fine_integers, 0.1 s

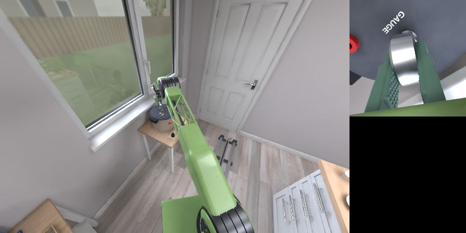R 1123 202 262, 0 0 -100, -38 92 0, 21. Base. Head -8 41. Camera 24 183 1048, 75 -10 -66, -14 -99 0
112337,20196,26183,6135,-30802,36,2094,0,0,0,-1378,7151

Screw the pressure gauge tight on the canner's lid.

112334,20190,26188,6172,-30829,-91,3210,-3,4,-1,-1350,7158
